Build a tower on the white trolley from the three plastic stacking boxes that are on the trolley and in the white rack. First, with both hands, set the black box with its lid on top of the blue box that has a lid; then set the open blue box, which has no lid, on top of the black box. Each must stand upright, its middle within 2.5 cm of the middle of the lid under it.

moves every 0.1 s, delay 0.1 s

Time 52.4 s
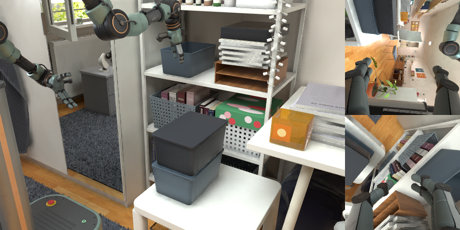C523 R507581612522592532485471594037t500473645i512527647m488526647e444538531 L389611586572506431503400494126t500575645i512426647m488426647e317549585

R476490529510526498500
R478487527511525499500
R481487526512524500500
R485487524512522500500
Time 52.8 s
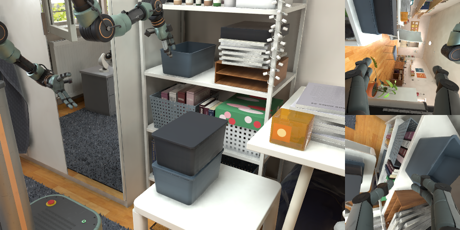C523 R498575625537586535519456588037t500473645i512527647m488526647e431540540 L388611586572506431502400494126t500575645i512426647m488426647e317549585

R489487524512519500500
R492489524510515500500
R495491523508512500500
R499495522507509499500
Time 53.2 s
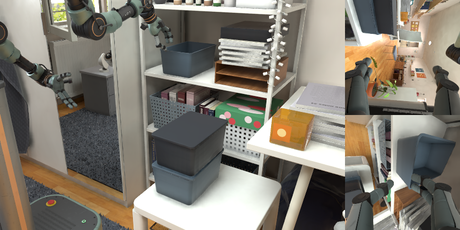C523 R495570634546581537537445575037t500473645i512527647m488526647e425539546 L388611586572506431502400494126t500575645i512426647m488426647e317549585

R502498521505505499500
R506501520503502500500
R508503519501501500500
R510505516500500500500
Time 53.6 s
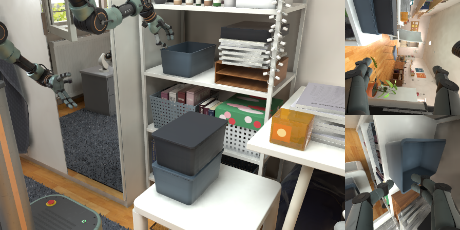C523 R498570645549578538542440568037t500473645i512527647m488526647e427533555 L388611586572506431502400494126t500575645i512426647m488426647e317549585

R511505513499499500500
R512505510499498500500
R512505508499498500500
R511505507499498500500
